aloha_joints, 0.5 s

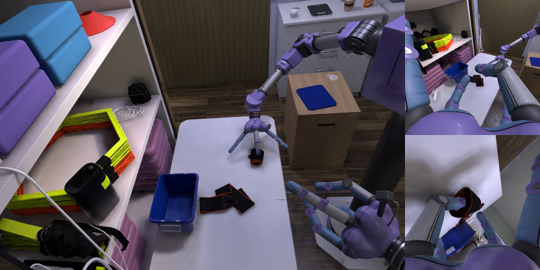R joints -29 62 92 139 -52 -79, 449 -429 46, 46 65 -60, 38 47 80, 36, tips 0 -27 179, 146 0 158, 0 28 178, -145 0 159. L joints 57 10 65 133 -124 113, 717 98 535, 0 -98 -19, -79 -12 60, 24, tips 0 22 179, 146 0 157, 0 -22 179, -146 0 157. Camera 1078 303 1140, -30 -66 -69, -83 54 -15
[0.987, 0.180, 1.141, 2.327, -2.173, 1.964, 0.12, 0.000, 0.022, 0.179, 0.146, 0.000, 0.157, 0.000, -0.022, 0.179, -0.146, 0.000, 0.157, -0.514, 1.087, 1.610, 2.435, -0.906, -1.371, 0.18, 0.000, -0.027, 0.179, 0.146, 0.000, 0.158, 0.000, 0.028, 0.178, -0.145, 0.000, 0.159]

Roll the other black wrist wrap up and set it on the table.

[0.987, 0.180, 1.141, 2.327, -2.172, 1.963, 0.12, 0.000, 0.022, 0.179, 0.147, 0.000, 0.157, 0.000, -0.022, 0.179, -0.146, 0.000, 0.157, -0.514, 1.115, 1.655, 2.343, -0.877, -1.308, 0.18, 0.000, -0.028, 0.179, 0.146, 0.000, 0.158, 0.000, 0.028, 0.178, -0.147, 0.000, 0.157]
